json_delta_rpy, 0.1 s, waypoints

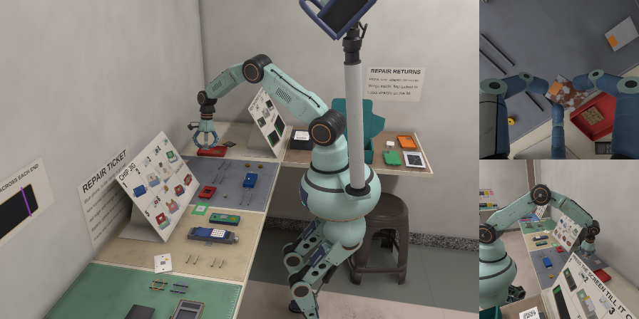R 489 -323 93, 10 18 -98, 8 -98 -18, 38, tips 0 -24 131, 26 13 132, -26 13 132. Base. Camera 349 1400 897, -1 -89 -45, -100 3 -3

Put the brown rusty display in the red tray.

{"arm": {"position": {"x": 3.4, "y": -59.1, "z": -1.0}, "rotation": {"roll": -0.4, "pitch": -1.1, "yaw": -7.0}, "grip": 0.16, "thumb": {"thumb_x": 0.0, "thumb_y": -0.3, "thumb_z": -0.3}, "index": {"index_x": -5.9, "index_y": -1.2, "index_z": -2.4}, "middle": {"middle_x": 5.6, "middle_y": -1.0, "middle_z": -2.2}}, "base": {"forward": -0.8, "left": -0.1, "turn_left": 0.0}}
